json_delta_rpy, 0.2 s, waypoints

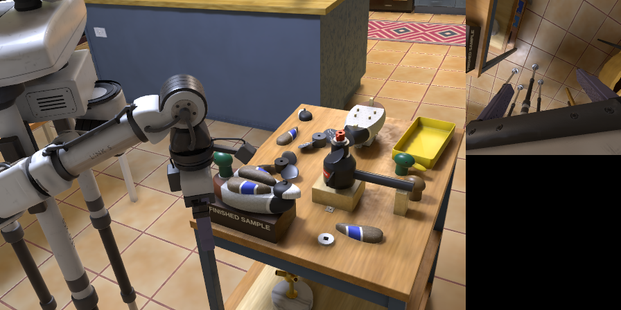R 454 -357 1139, 0 0 -100, 0 -100 0, 110. Base. Camera 482 -953 1635, 5 84 -53, 99 -12 -11

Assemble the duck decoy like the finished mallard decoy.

{"arm": {"position": {"x": -0.6, "y": -0.9, "z": -0.2}, "rotation": {"roll": 0.1, "pitch": 0.0, "yaw": 0.0}}, "base": {"forward": -0.6, "left": 12.5, "turn_left": -0.6}}
